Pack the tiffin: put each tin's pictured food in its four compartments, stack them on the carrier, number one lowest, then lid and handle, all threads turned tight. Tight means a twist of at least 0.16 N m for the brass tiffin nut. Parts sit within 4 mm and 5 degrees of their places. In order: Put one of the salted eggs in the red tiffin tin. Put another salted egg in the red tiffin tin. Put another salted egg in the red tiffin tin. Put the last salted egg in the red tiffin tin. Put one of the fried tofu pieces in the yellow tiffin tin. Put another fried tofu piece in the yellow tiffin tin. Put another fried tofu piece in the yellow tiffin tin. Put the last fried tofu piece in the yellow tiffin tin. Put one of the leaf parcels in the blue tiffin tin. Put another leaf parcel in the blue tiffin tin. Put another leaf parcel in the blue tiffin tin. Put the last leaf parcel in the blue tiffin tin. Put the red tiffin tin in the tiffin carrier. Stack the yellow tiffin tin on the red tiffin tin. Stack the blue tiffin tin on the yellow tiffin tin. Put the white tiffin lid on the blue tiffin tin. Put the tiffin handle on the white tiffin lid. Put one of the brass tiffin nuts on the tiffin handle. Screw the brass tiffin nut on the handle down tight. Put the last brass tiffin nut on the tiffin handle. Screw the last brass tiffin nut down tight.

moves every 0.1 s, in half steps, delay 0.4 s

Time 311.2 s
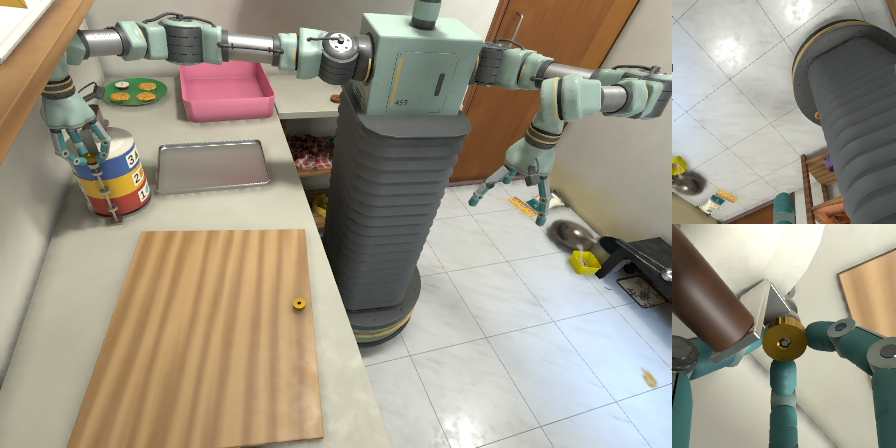C544 R374629426500600500576500435024t500477647i520513647m489506643e420579479 L610622411500600500402500482142t500582647i571459647m429459647e673568443

R507496510499396499500i501500500m493504503e501500510
R506498506499438499500t500499500m492505503e500504500
hold
Rm496502501
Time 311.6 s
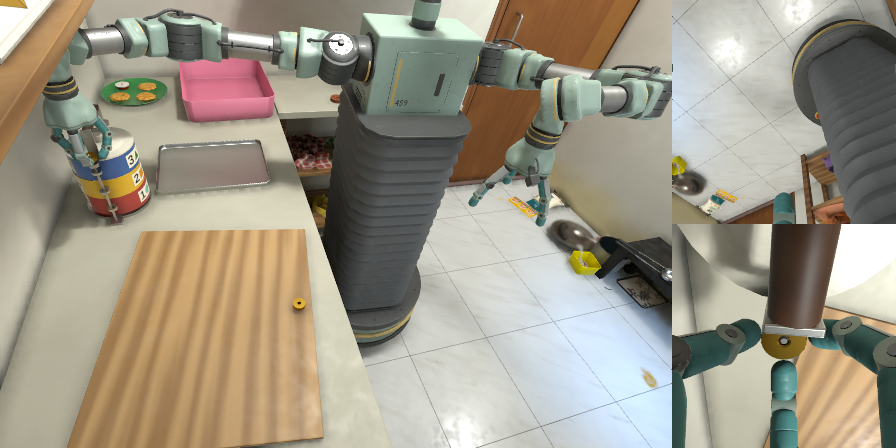C544 R376629426500600501600500507029t500474646i522514646m486508642e420576481 L610622411500600500402500482142t500582647i571459647m429459647e673568443

Rm498501501
hold
Rt500504500i497497500m503499500
Rm504498500
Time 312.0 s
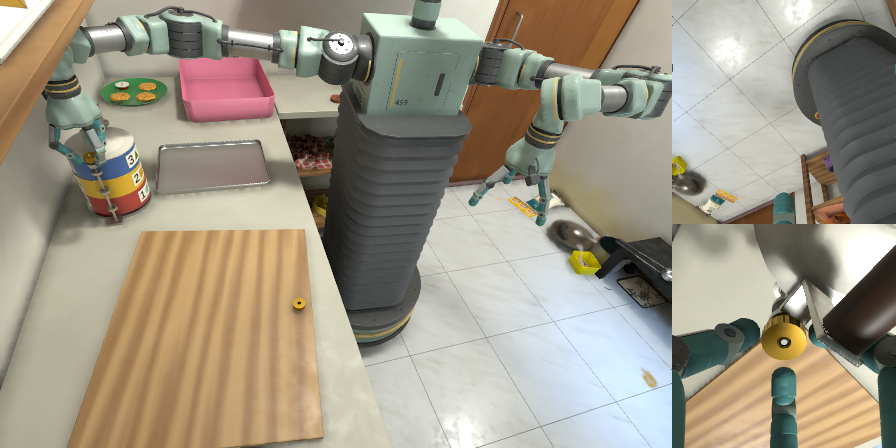C544 R377629427501600500590499543036t500473646i523514646m479512645e420576482 L610622411500600500402500482142t500582647i571459647m429459647e673568443

R503496503499504501500t500504500i497498500
R503496503499508501500t500504500i496498500m503498500
R501496501500536500500t500501500i499499500m500499500
R497496500500578500500t500505498i493496497m506497498
R494498497500616500500t500510495i487493493m511494494
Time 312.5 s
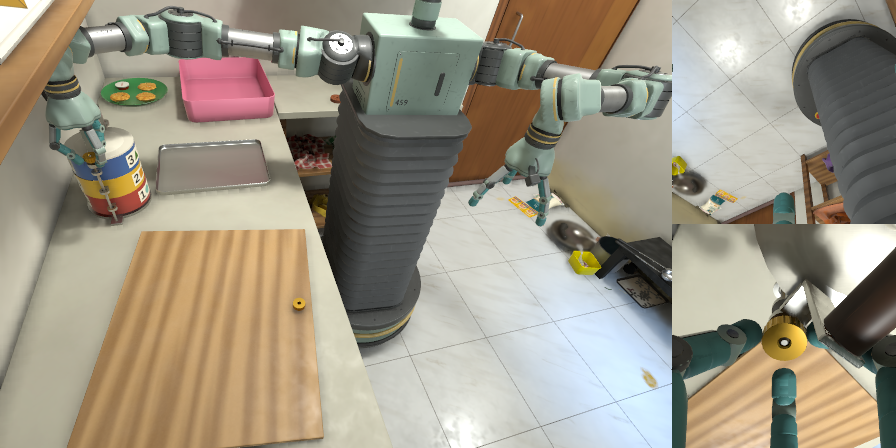C544 R377629427501600500591499542033t500476646i521512646m479512646e420576482 L610622411500600500402500482142t500582647i571459647m429459647e673568443

R493498498500632500500t500511495i486492493m512493494
R493496498500636500500t500508497i488493495m506496497
R493496501500636500500t500508497i487492494m504498499
R496496501501612501500t500509496i485490492m505497497
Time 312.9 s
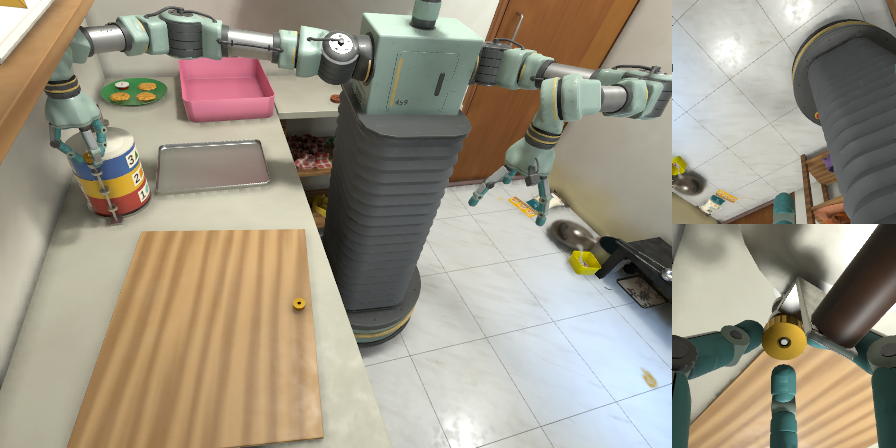C544 R376629426500600500597500522029t500477647i520511647m482510646e420577482 L610622411500600500402500482142t500582647i571459647m429459647e673568443

R499496501500566500500t500510496m506497497
hold
hold
hold
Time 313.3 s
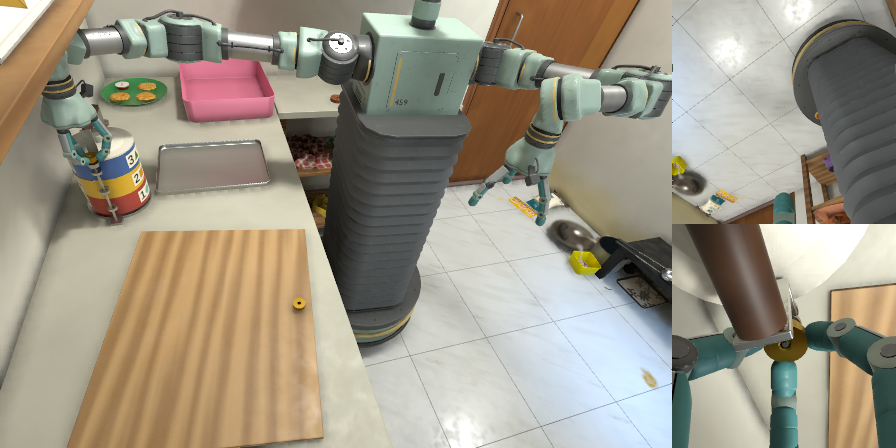C544 R374629426500600500582500443021t500479646i519512646m489506643e420578479 L610622411500600500402500482142t500582647i571459647m429459647e673568443

R503496500499484501500t500505498i492495497m502499499
R506496500499464501500t500501500i499500500m500500499
R508496500499428501500t500499500i501501500m499501500e497506497
R510496502500398500500t500498500i503501500m498502500
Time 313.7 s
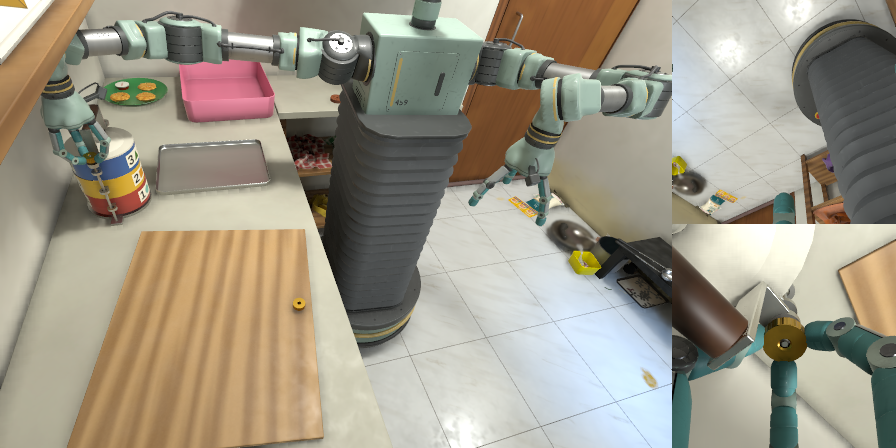C544 R374629426501600500562500421021t500479646i519511646m490506642e420578479 L610622411500600500402500482142t500582647i571459647m429459647e673568443

R513498502500378500500t500497499m497502500
R513496507500372500500
R511496509500372500500i501501500
R510496510500378500500t500499500m494503502
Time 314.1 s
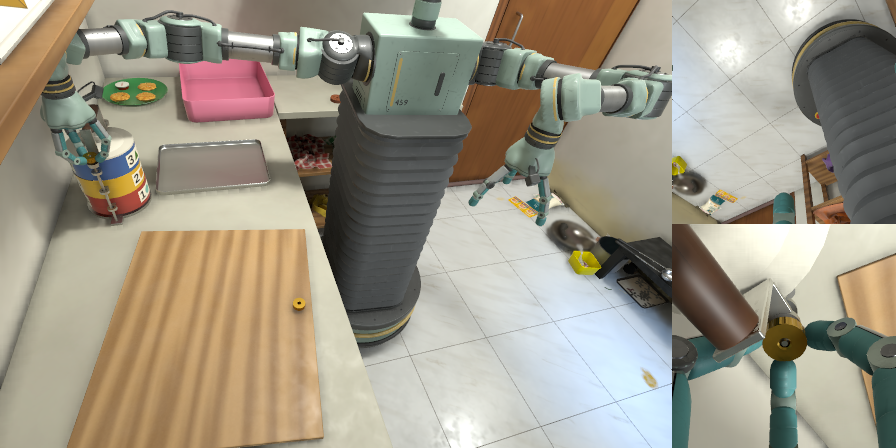C544 R375629426500600500581500441024t500477646i520513646m489506642e420579479 L610622411500600500402500482142t500582647i571459647m429459647e673568443

R507498507500416500500t500499501m493504503
R506498506i501500500m493504504
R503496503497490500500m495503503
R501496504
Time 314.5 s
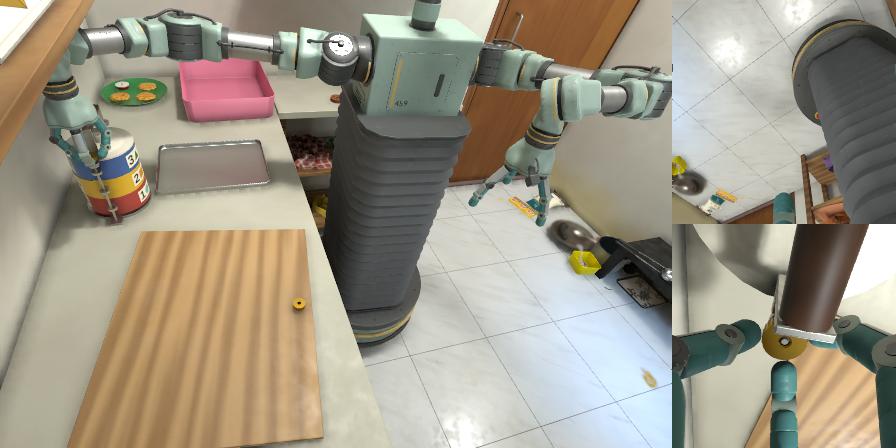C544 R376629426500600500600500507029t500474646i522513646m486508642e420577481 L610622411500600500402500482142t500582647i571459647m429459647e673568443

Rm498501500
hold
Rm499501500
hold
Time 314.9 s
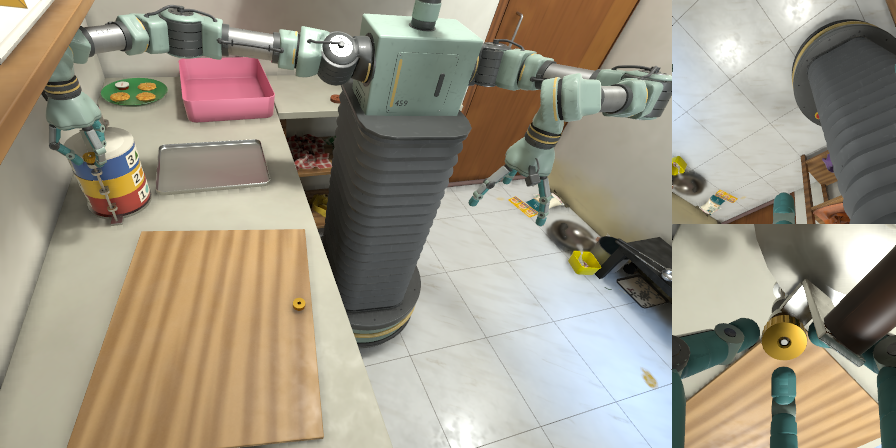C544 R377629427500600500590500543036t500473646i523513646m478512646e420576483 L610622411500600500402500482142t500582647i571459647m429459647e673568443

Rt500505500i496498500m504498500
hold
R503498503500504500500t500505500i496498500m504498500
R503498503500510500500t500499500i496498500m504498500
R501498501500536500500t500504498i495497497m504498498
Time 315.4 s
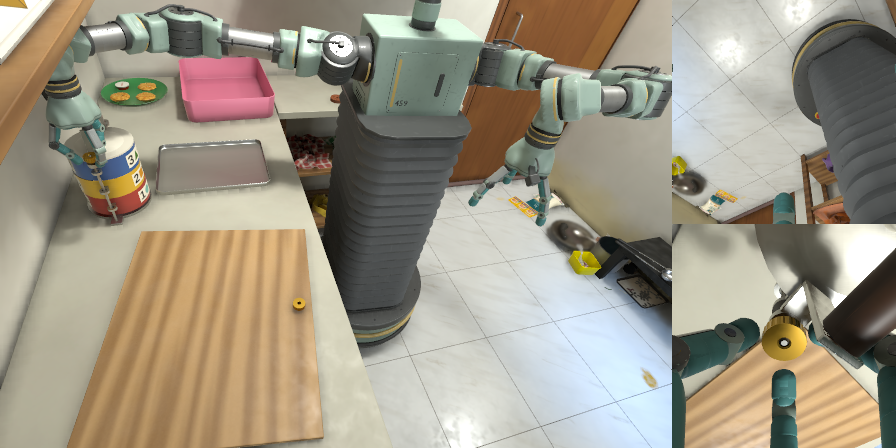C544 R377629427500600500590500543036t500474647i523513646m478513646e420576483 L610622411500600500402500482142t500582647i571459647m429459647e673568443

R499496499500578500500t500509496i490494495m509495495
R494496497500614500500t500509497i492495496m506496497e499518476
R494496497500632500500t500506498i493496497m502498499
R493496498500636500500t500506498i492494496m501499500
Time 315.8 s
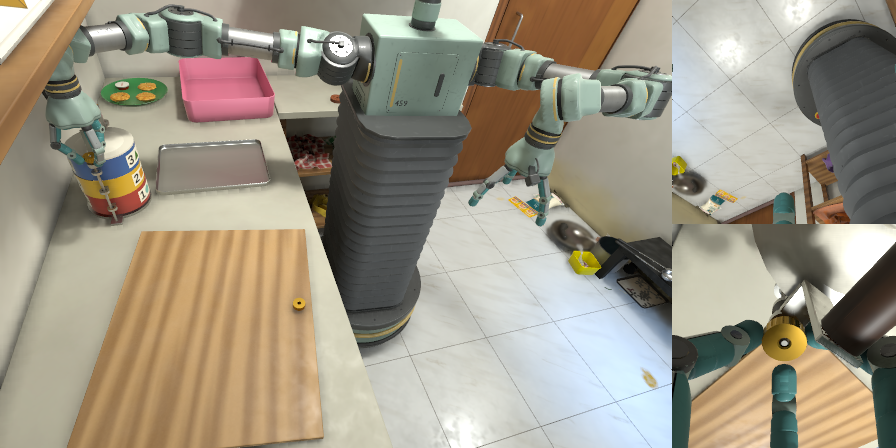C544 R377629427500600500593500536028t500476647i520512647m483510646e420576482 L610622411500600500402500482142t500582647i571459647m429459647e673568443

R493496501501638501500t500507497i489493495m502499499
R494496503500612500500t500508497i487492494m504498498
R499496501500566500500t500509496i486491493m505497497
Rt500511495i484490492m506497497
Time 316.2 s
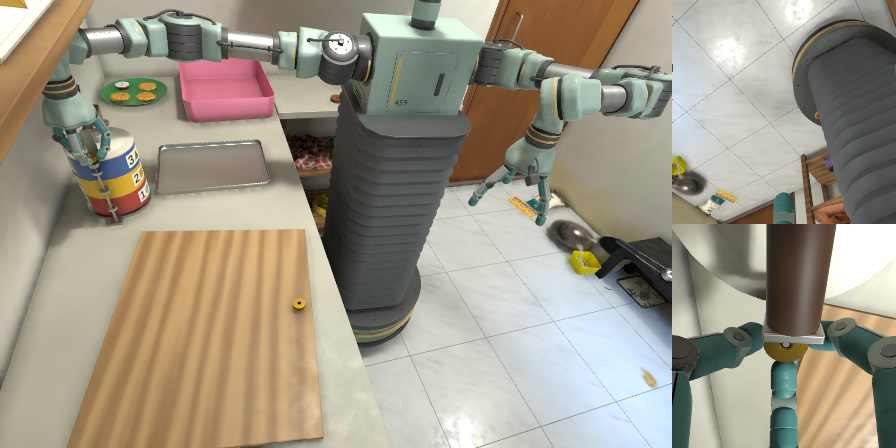C544 R375629426500600500592500461023t500479646i520512646m488507643e420578480 L610622411500600500402500482142t500582647i571459647m429459647e673568443

Rt500512495i483490491m506497497
hold
hold
R504496502500484500500t500506498i491495497m502499499
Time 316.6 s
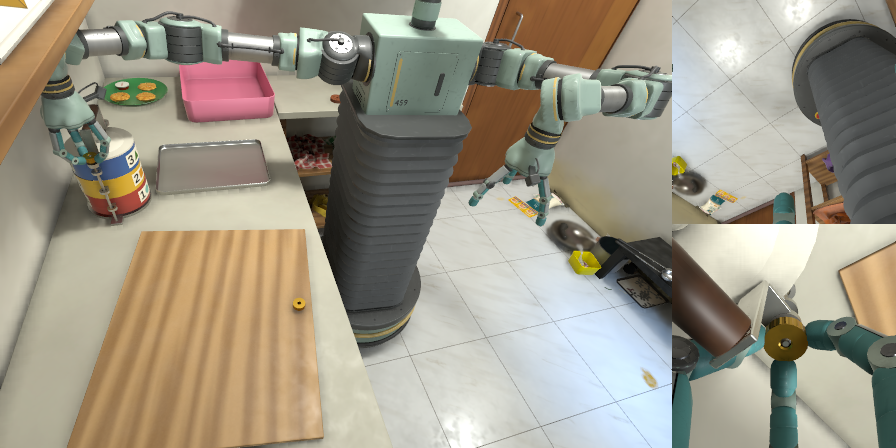C544 R374629426500600500562500421021t500479646i520511646m490506642e420579478 L610622411500600500402500482142t500582647i571459647m429459647e673568443

R506496500500464500500t500499500i500499500m500500499
R508496500499428501500t500498500i501501500m499501500
R513496502499398501500t500498500i503501500m498502500e497500506
R513496505500378500500t500498500i503501500m497502501
R513498507500372500500i503501500
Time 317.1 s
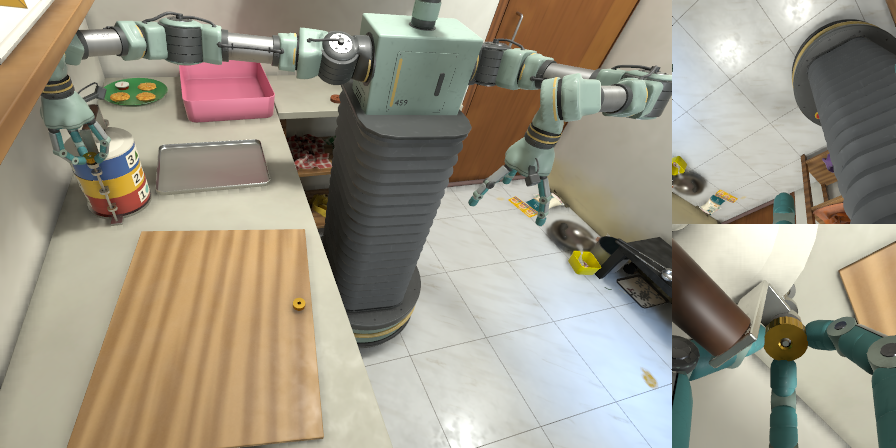C544 R374629426501600500568500427022t500478646i520512647m489505642e420579478 L610622411500600500402500482142t500582647i571459647m429459647e673568443

R511498509500372500500t500498499i501500500m498501500
R510498510500378500500m495503501
R508496509499416499500t500499500m493504503
R506496506499458499500m492504503
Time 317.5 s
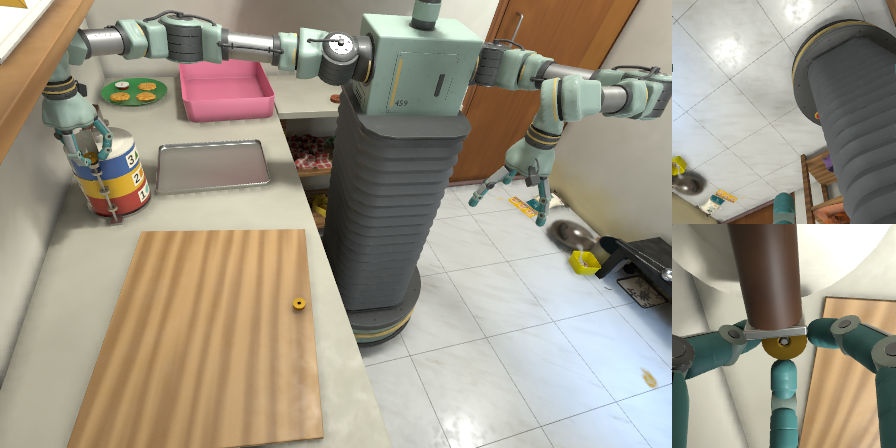C544 R375629426500600500597500477027t500475647i523513647m488507642e420578480 L610622411500600500402500482142t500582647i571459647m429459647e673568443

Rt500499501m494504503
hold
Rm498502501
Rt500504500i496498500m503499501
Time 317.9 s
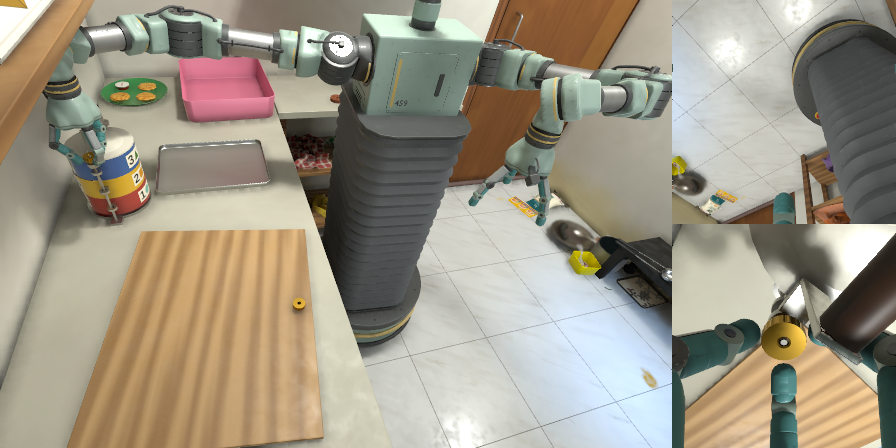C544 R377629427500600500591499541033t500474646i524513647m482510644e420576482 L610622411500600500402500482142t500582647i571459647m429459647e673568443

Rt500505500m504498500
R503496503500504500500t500505500i495498500m504497500
R503496503500508500500t500501500i499500500m501499500
R501498501500518500500t500505498i494496497m505496497
R500498500499556501500t500509496i489493494m510494495
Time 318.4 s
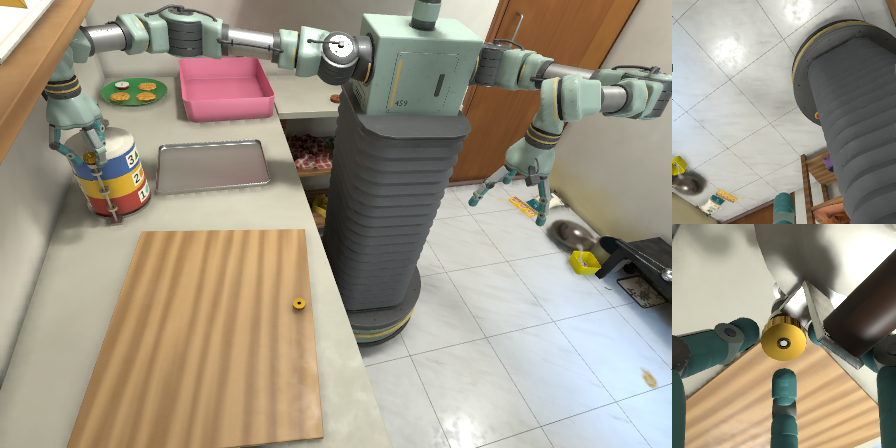C544 R377629427501600500590499543034t500475647i522512647m479513647e420576482 L610622411500600500402500482142t500582647i571459647m429459647e673568443

R497498497499598501500t500512495i486491493m513492493
R494496497501626501500t500509496i489493495m507496497e502520479
R493496498500636500500t500505498i494494497m499501501
R493496501500638500500t500506498i493493497m500501501
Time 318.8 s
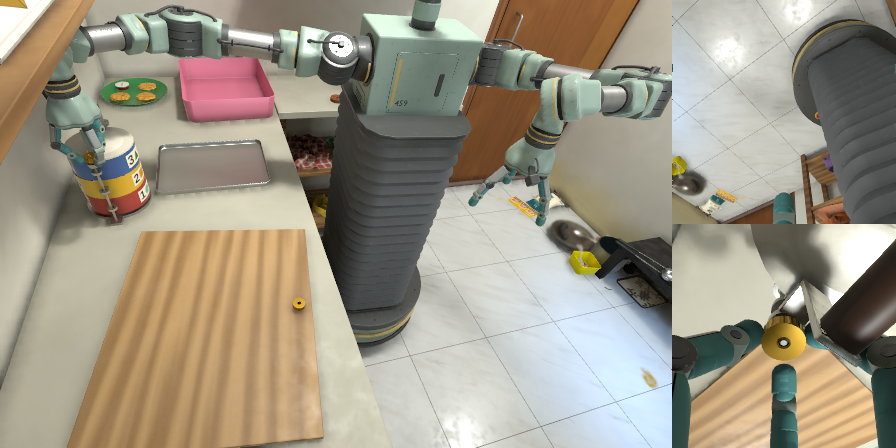C544 R377629427501600500592499539029t500477647i520512647m482510646e420576482 L610622411500600500402500482142t500582647i571459647m429459647e673568443

R493496504500630500500t500508497i491492495m502499499
R496496504500590500500t500509497i489491495m504497498
Rt500508497m503498498
Rt500509496i488491494
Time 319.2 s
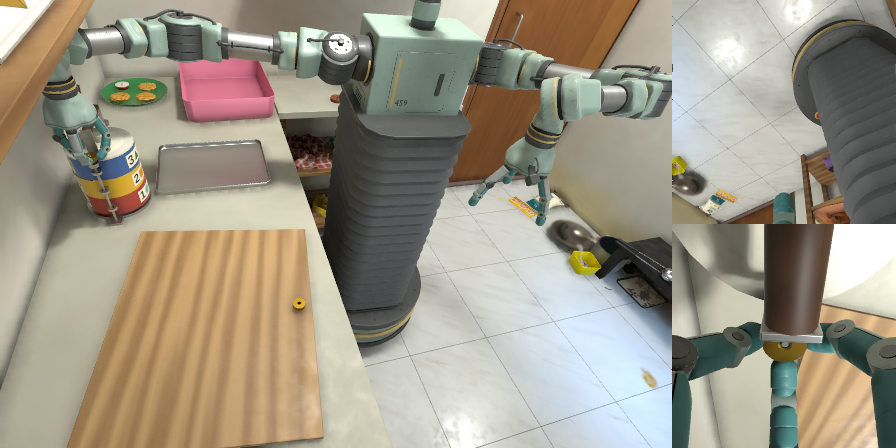C544 R375629426500600500596500472021t500478646i519512646m490506643e420578480 L610622411500600500402500482142t500582647i571459647m429459647e673568443

R503496503t500510496i487490493m504498498
Rt500512495i485489492m506497497
R503496503500498500500t500509496i488491494m505497497
R504496502500486500500t500503499i496497498m501499499
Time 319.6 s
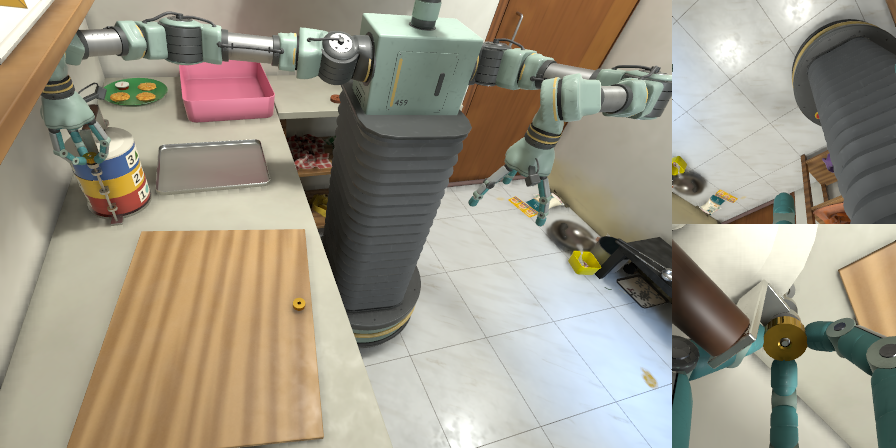C544 R374629426500600500562500422021t500479646i519512646m490506643e420579479 L610622411500600500402500482142t500582647i571459647m429459647e673568443

R507496502500466500500t500499500i501500500m499501500
R510496502500430500500t500498500i502501500m497502500
R511496503500400500500t500497500i503501500m497502501
R511498503500378500500t500497500i504501500m496502501e500502503
R511498506499372501500i502501500
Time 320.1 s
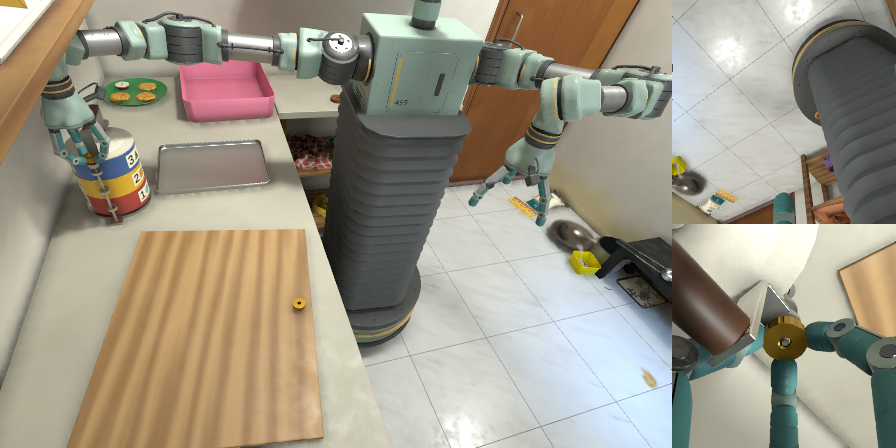C544 R374629426500600500566500425021t500478646i519512646m490505642e420579479 L610622411500600500402500482142t500582647i571459647m429459647e673568443

R511498509499372501500m495503501
R510496510500380500500m493504502
R508496509500416500500i501500500m493504502
Rm494503502
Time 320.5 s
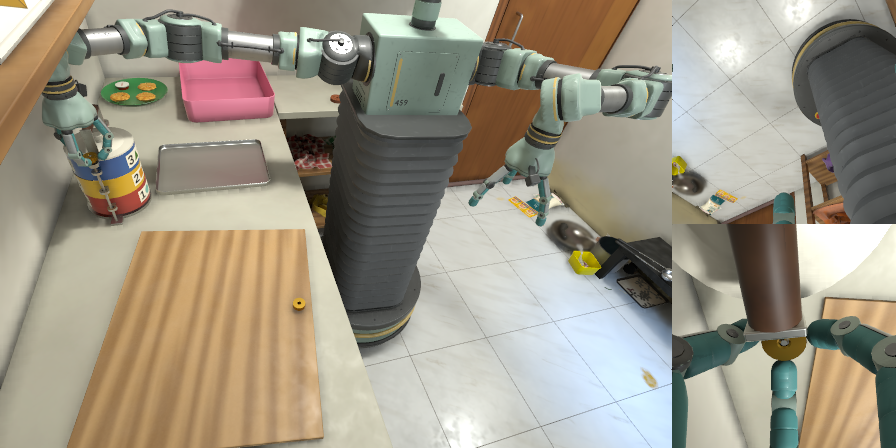C544 R376629426500600500599500487029t500474647i523514646m486508643e420578480 L610622411500600500402500482142t500582647i571459647m429459647e673568443

Rm496502502
hold
R501496504500500500500
Rm499501500
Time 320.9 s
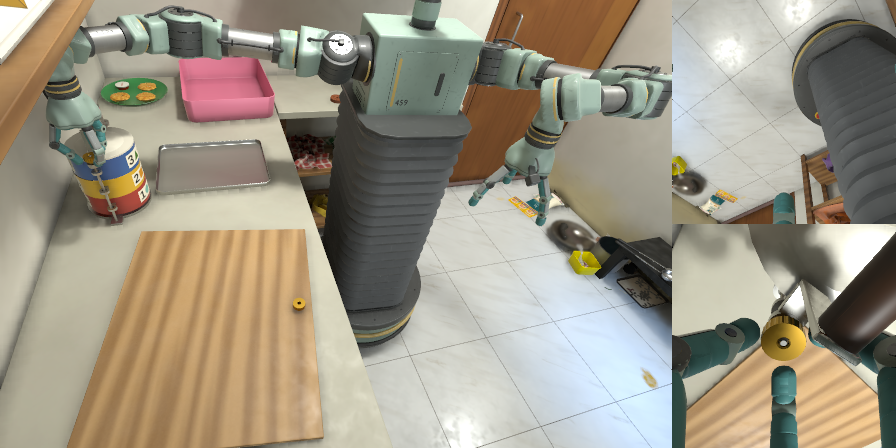C544 R377629427500600500591500541035t500474647i523514646m480511645e420576482 L610622411500600500402500482142t500582647i571459647m429459647e673568443

hold
R503498503t500505500i497498500m504498500
Ri496498500
R501498501500502500500t500505500i496498500
R501496501500506500500t500500499i496498500m504498500
R501496501500518500500t500503499i498498499m503498499
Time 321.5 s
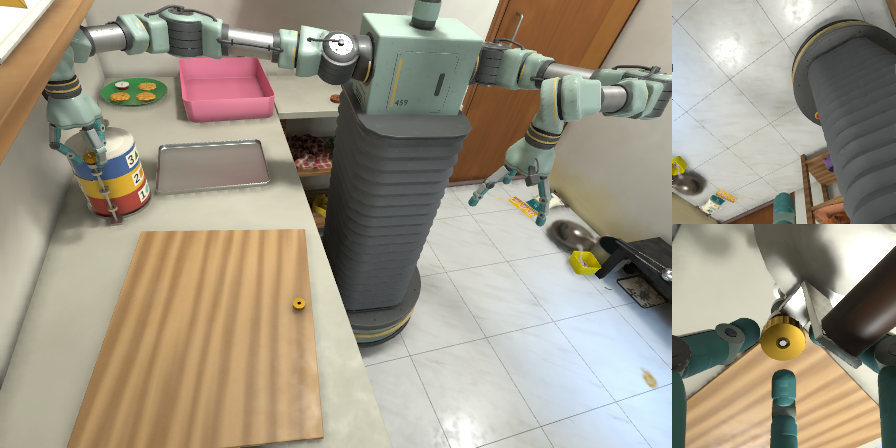C544 R377629427500600500590500543036t500474647i523513646m477513647e420576483 L610622411500600500402500482142t500582647i571459647m429459647e673568443

R500498500500558500500t500508497i491494496m509495496
R497498497500598500500t500511496i488493494m510494494
R494498497500628500500t500506498i493496497m504498498
R494496497500634500500i492495497m501499500
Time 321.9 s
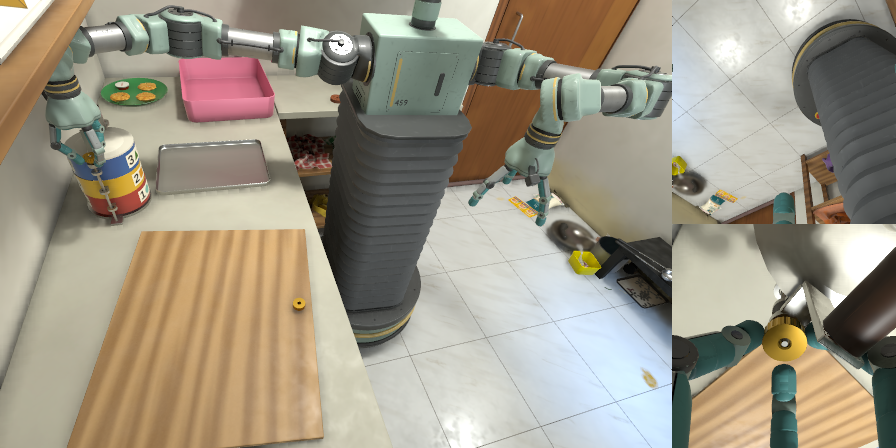C544 R376629427500600500591500541029t500477647i520512647m482511647e420576482 L610622411500600500402500482142t500582647i571459647m429459647e673568443

R494496500499638501500t500507498i491493496m501499500
R494496503500630500500t500508497i489492494m504498498
R497498503500590500500t500509496i487492493m505497497e502514490
R499498501500544500500t500510495i485491492m506497496
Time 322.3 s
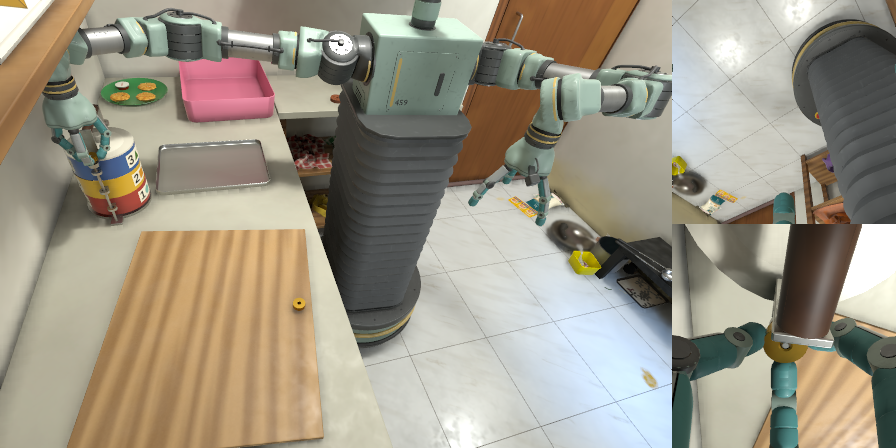C544 R375629426500600500598500482022t500479646i520512646m488507643e420577480 L610622411500600500402500482142t500582647i571459647m429459647e673568443

R501496501t500511495i484490492m507496496
Rt500512495
Rm506497497
R503496500499496501500t500509497i488492494m504498498
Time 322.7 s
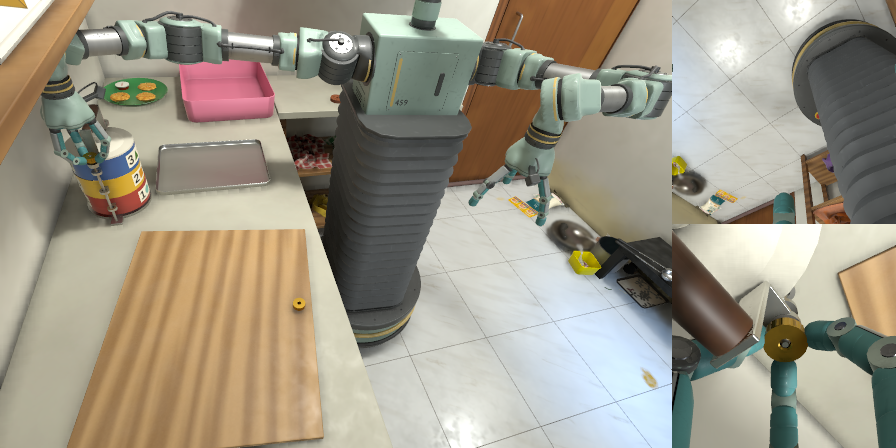C544 R374629426501600500562500422021t500479646i519512646m490506643e420579479 L610622411500600500402500482142t500582647i571459647m429459647e673568443

R504496502499484501500t500503499i496497498m501499499
R506496500500464500500t500499500i501500500m499500500
R508496500500428500500t500498500i502501500m498501500
R511498500500398500500t500497500i503502500m498502500
R513496505499378499500t500498499i503502500m497503500
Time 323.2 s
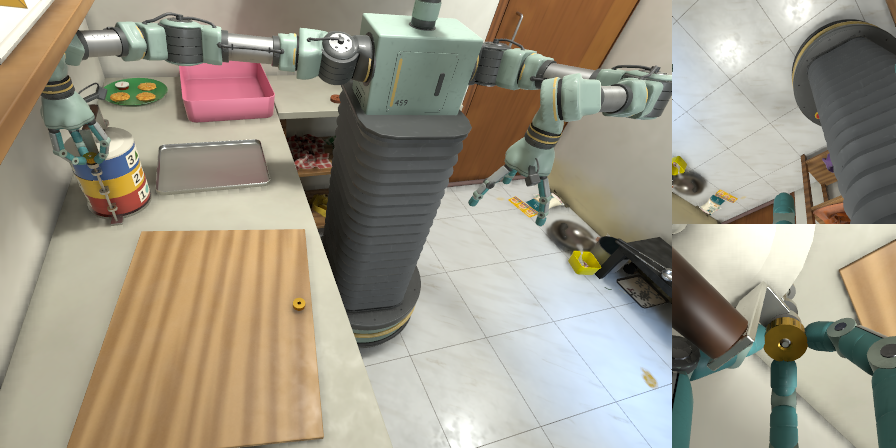C544 R374629426500600500561500421021t500479646i519512646m490505642e420579478 L610622411500600500402500482142t500582647i571459647m429459647e673568443

R513496507499372499500t500498499i502501500
R511496509499372499500m494504502e500498508
R510496510499380501500t500499500i500499500m493504503
R507496507499416501500t500499501m493504503
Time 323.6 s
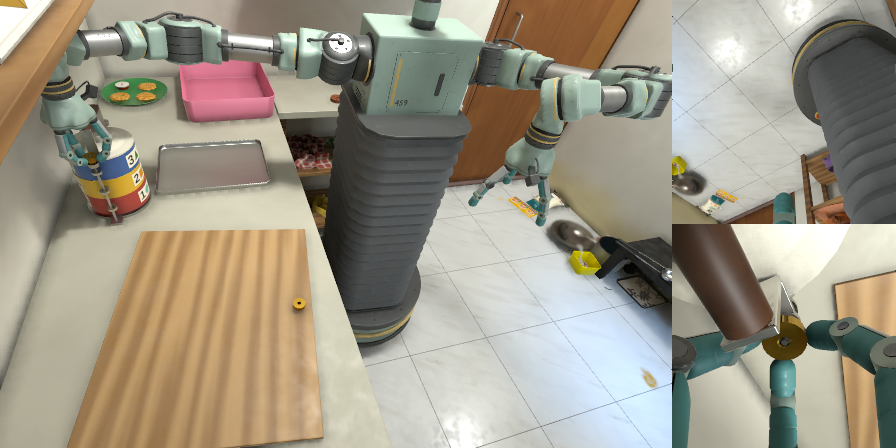C544 R375629426500600501591500458026t500476647i522513646m488506643e420578480 L610622411500600500402500482142t500582647i571459647m429459647e673568443

Rm495503502
Rm496502501
R503498503
R503498503500500500500
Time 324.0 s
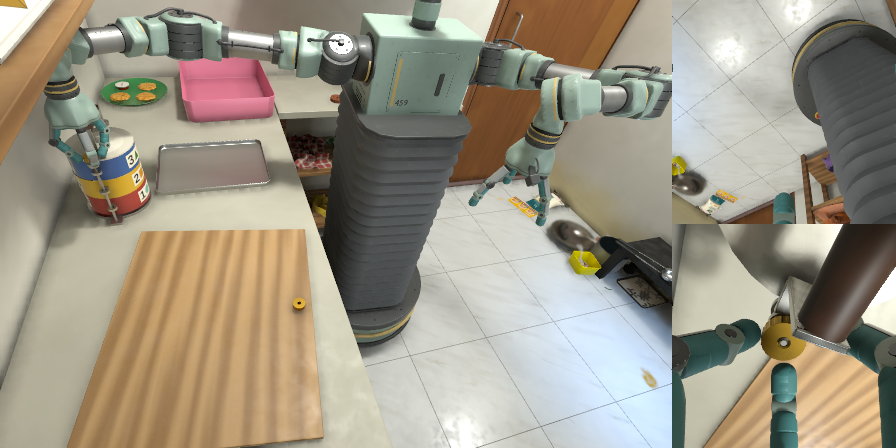C544 R377629427500600500594500533033t500474646i523514646m482511645e420576482 L610622411500600500402500482142t500582647i571459647m429459647e673568443

hold
hold
Rt500505500i497498501m503499501
R503496503500502500500m503498501
R503496503500506500500t500506500i496498500m504498500
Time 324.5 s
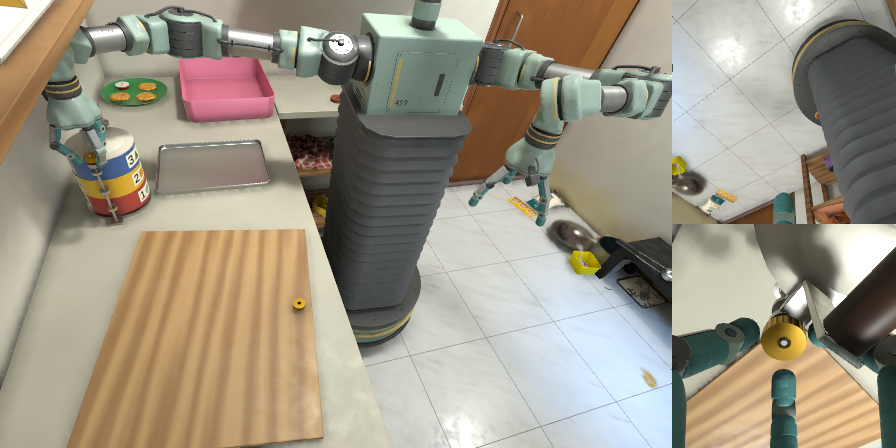C544 R377629427500600500590500543037t500473647i523513646m477513646e420576483 L610622411500600500402500482142t500582647i571459647m429459647e673568443

R501496501500518500500t500501499
R500498500500558500500t500505498i494497498m505497498
R496498498500598500500t500508496i490494495m508495496
R493496498500628500500t500507497i492495496m506497497
R493496498500636500500i492495497
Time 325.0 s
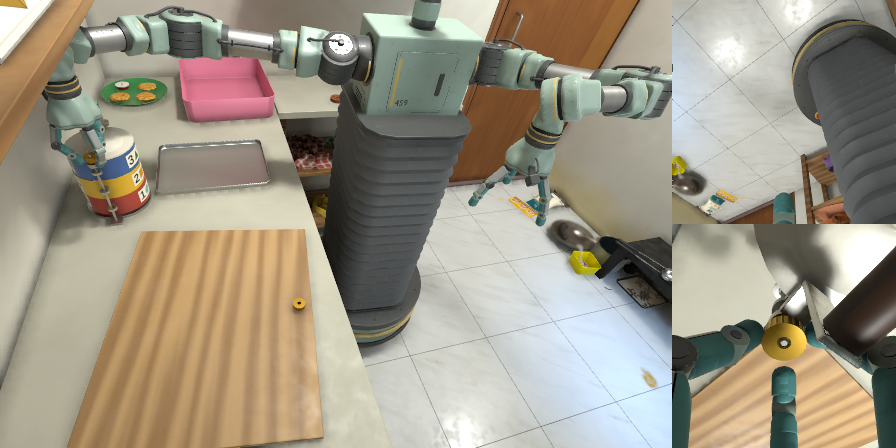C544 R377629427500600500591500541031t500477647i521512647m480511647e420576482 L610622411500600500402500482142t500582647i571459647m429459647e673568443

R493496501499638501500t500507498i491494496m502499499
R494496503499628501500t500508498i489493495m503498499
R497496503500588500500t500509497i487492494m504497498
R500496503500544500500t500510496i486491493m505497498
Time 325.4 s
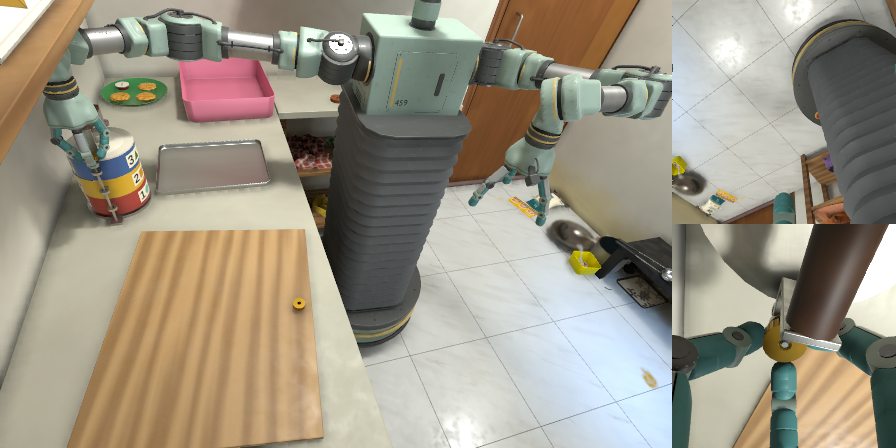C544 R376629426500600500600500492024t500478646i519512647m486508644e420577480 L610622411500600500402500482142t500582647i571459647m429459647e673568443

Rt500511495i484489492m506497497
Rt500512495i483489491m506497497
Ri484489491m505498497
R503496500500496500500t500509496i489492494m504499498
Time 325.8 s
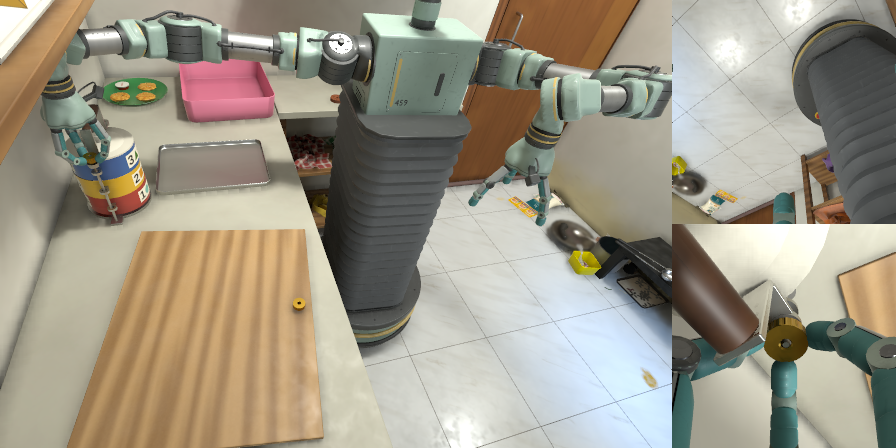C544 R374629426501600500564500423021t500479647i519512647m489506643e420579479 L610622411500600500402500482142t500582647i571459647m429459647e673568443

R504496502500484500500t500503499i496497499m501500500
R506496500500464500500t500499500i501500500m499500500
R510496502499428501500t500498500i502501500m498501500e497504500
R511498503499398501500t500497500i503502500m497502500
R513498505500378500500t500497499i504502499m496503500
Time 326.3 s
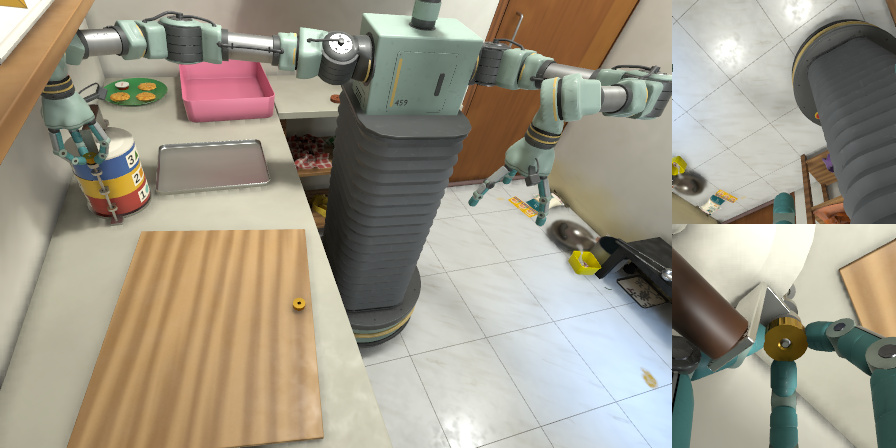C544 R374629426501600500562500422021t500479647i519512647m490506642e420579478 L610622411500600500402500482142t500582647i571459647m429459647e673568443

R513496507500372500500i503501500
R511496509500372500500i501500500m495503501
R510496510499378499500t500499500m494504503
R507498507500416500500m494504503e500502506
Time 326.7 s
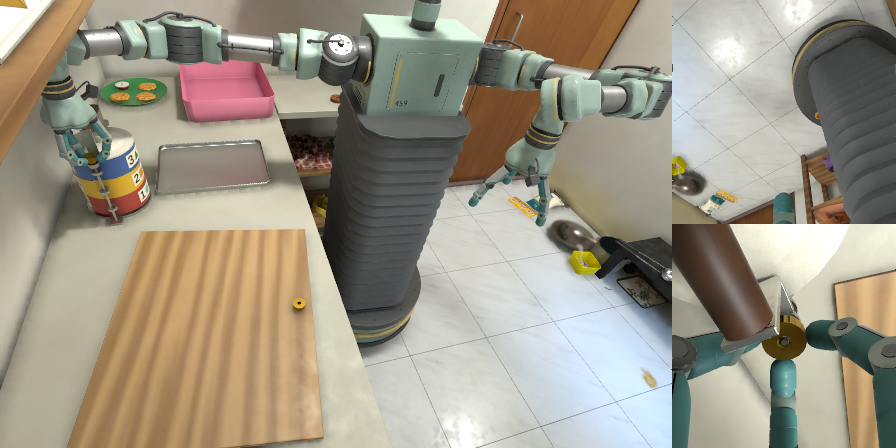C544 R375629426500600500586500449026t500476647i521513647m488506642e420579479 L610622411500600500402500482142t500582647i571459647m429459647e673568443

Rm495503503
R504496502499490501500m496502502
R503498503
hold
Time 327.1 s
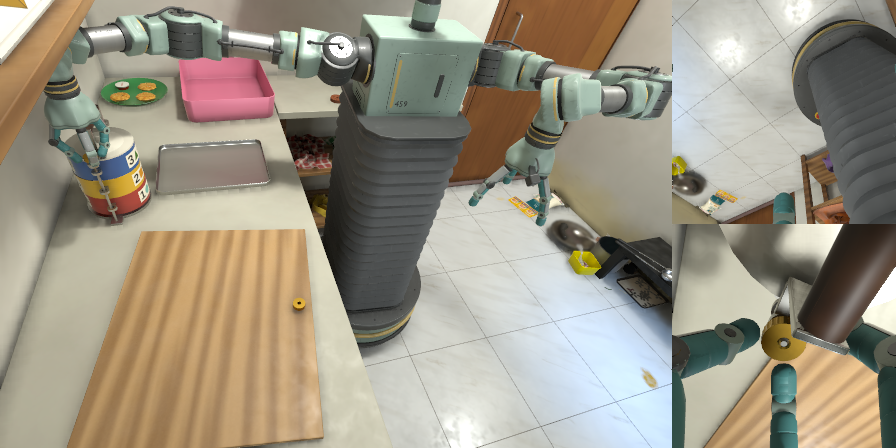C544 R377629427500600500594499534034t500473646i523514647m482511644e420576482 L610622411500600500402500482142t500582647i571459647m429459647e673568443

Rt500503500i496497500m504498500
Rt500504500
R501496504500502500500t500504500i495497500m505497500
R503496503500508500500t500504500i496498500
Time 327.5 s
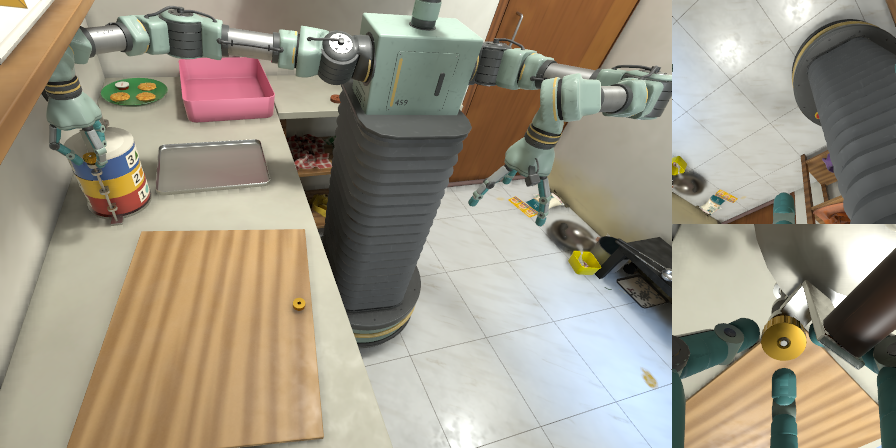C544 R377629427500600500590500543037t500473646i523514647m477513647e420577483 L610622411500600500402500482142t500582647i571459647m429459647e673568443

R501496501500518500500t500504498i494496497m505497497
R500498500500556500500t500508497i489493494m510494495
R496498498500598500500t500512494i483490490m514492491
R494496497500628500500i485490492m511494494
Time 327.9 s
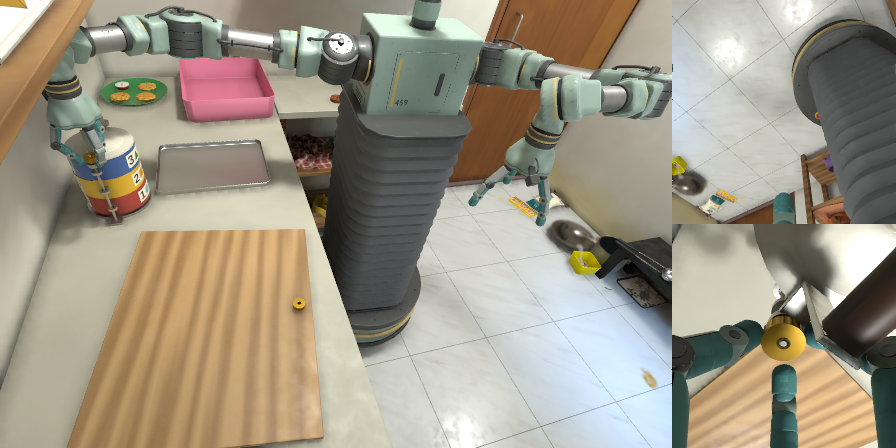C544 R377629427500600500591500541029t500476647i520512647m482511647e420577483 L610622411500600500402500482142t500582647i571459647m429459647e673568443

R493496498500636500500t500511496i488490494m505497498
R493494501500636500500t500511496i487488493m506497498
R493496504499630501500t500512496i486487492m506496497
R496496504499590501500
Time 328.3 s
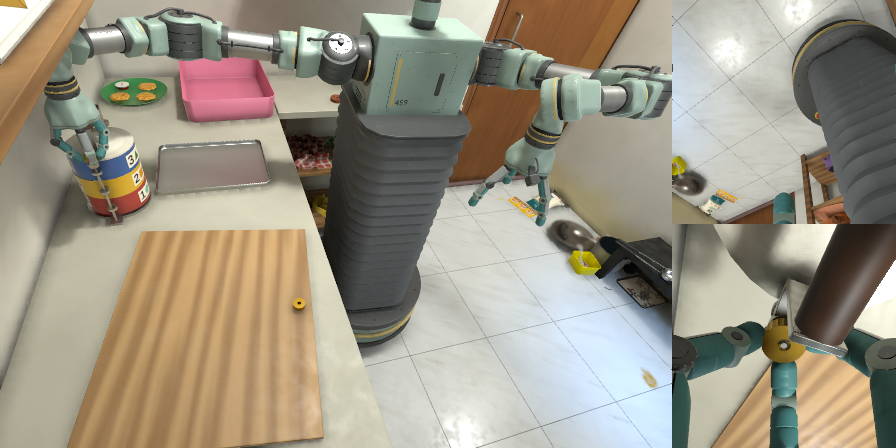C544 R376629426500600500600500492020t500479645i517512646m490506642e420578481 L610622411500600500402500482142t500582647i571459647m429459647e673568443

R498496504500544500500t500512495i485487491
hold
hold
Rt500511495i486487492
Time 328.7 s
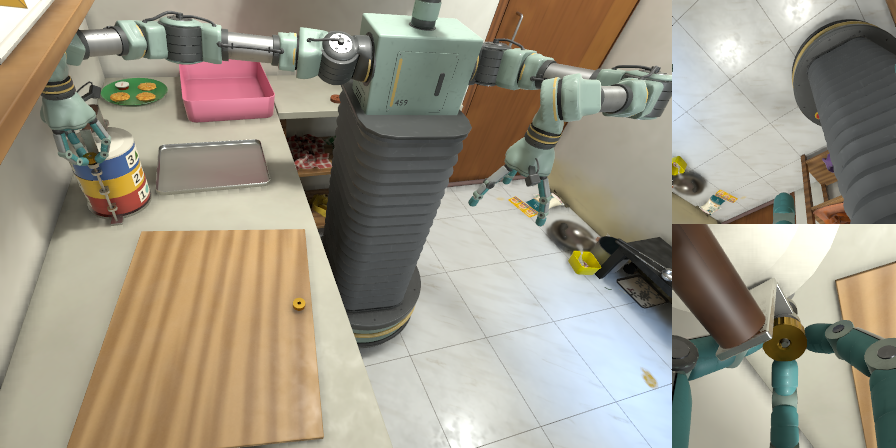C544 R374629426500600500570500428020t500479646i518512646m491506643e420578479 L610622411500600500402500482142t500582647i571459647m429459647e673568443

R503496503499498501500t500509496i489490494m504497497
R504496502499484501500t500503499i496496498m501499499
R504496502500466500500t500499500i500501500m499500500
R507496502500430500500t500498500i502501500m498501500
R511498503500400500500t500497500i503501500m497502500e499504501
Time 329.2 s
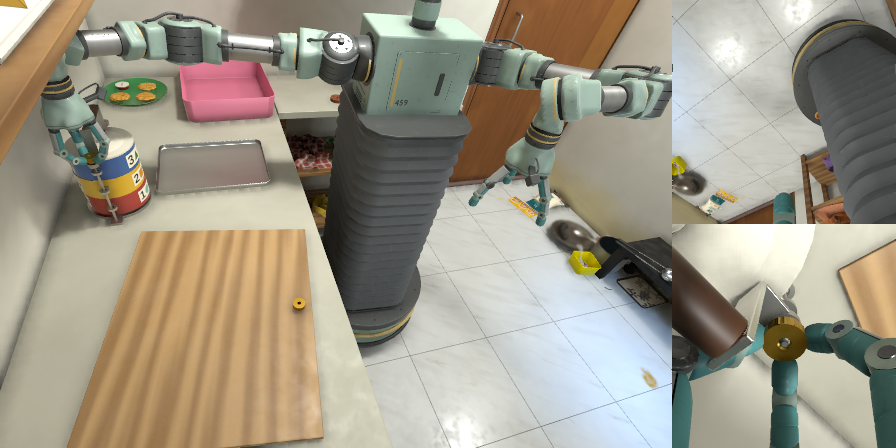C544 R374629426501600500562500421020t500479646i518512646m491506643e420579478 L610622411500600500402500482142t500582647i571459647m429459647e673568443

R513496505499378501500t500496500i504501500m496503501
R514496506500372500500t500497500
R511496509500372500500t500499500i502500500m493504502
R510498510500380500500m492504502
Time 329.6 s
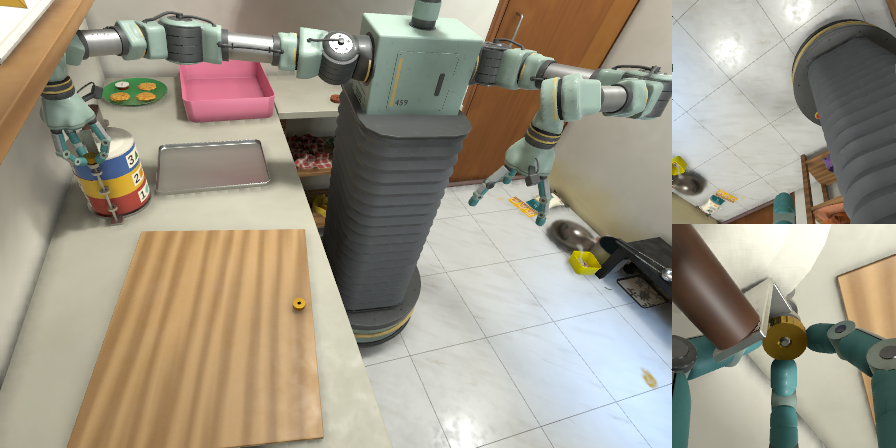C544 R374629426501600500581500442024t500476647i519514647m489506643e420578479 L610622411500600500402500482142t500582647i571459647m429459647e673568443

R507498507499416499500i501499500m493504502
R506498506500458500500m495503502
R503496503
Rt500499500m498501501
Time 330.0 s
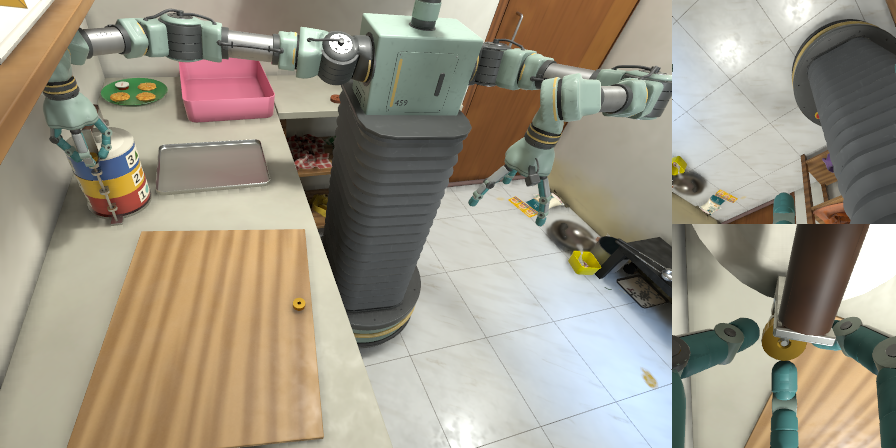C544 R376629426500600501600500507031t500473647i522514647m485509644e420577481 L610622411500600500402500482142t500582647i571459647m429459647e673568443

hold
Rt500504500i496498500m503498500
Ri496497500m504498500
R503498503499502499500t500505500i496497500m504498500
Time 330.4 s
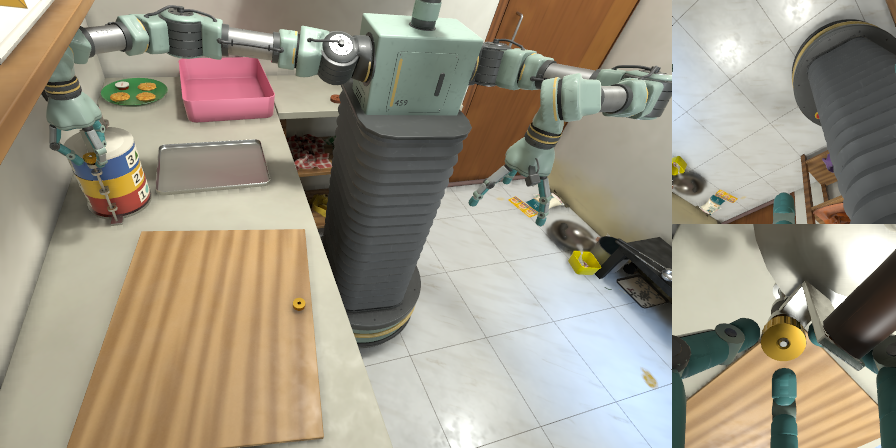C544 R377629427500600501590500543036t500474647i523514647m478513646e420576482 L610622411500600500402500482142t500582647i571459647m429459647e673568443

R503498503500506500500t500502500i496497500m504498500
R503498503500518500500t500504498i495497497m503498498
R500496500500558500500t500507497i491495495m507496496
R496496498499598501500t500510496i488493494m509494495
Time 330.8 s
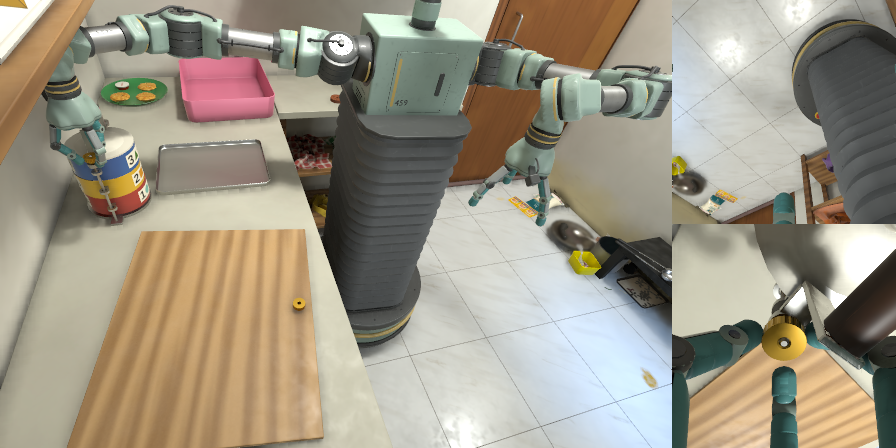C544 R377629427500600501590500543031t500476647i520512647m480512646e420576482 L610622411500600500402500482142t500582647i571459647m429459647e673568443

R494496497499628501500
R494496497500634500500t500509497i488491495m505497498
R494496500500638500500t500510496i486490493m505497498
R493496501500630500500t500511495i485489492m506497497e502518482
